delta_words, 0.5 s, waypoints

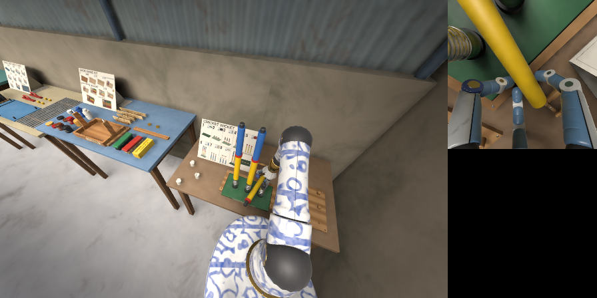R 264 882 506, -14 99 8, 10 -6 99, 30, tips 0 -24 141, 31 14 147, -11 -4 141. Base. Camera 918, 0 75 66, 100 0 0

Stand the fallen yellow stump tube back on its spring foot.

R right 1 tipaway 0 open 10t500498501i499500500m485512506 B500500500
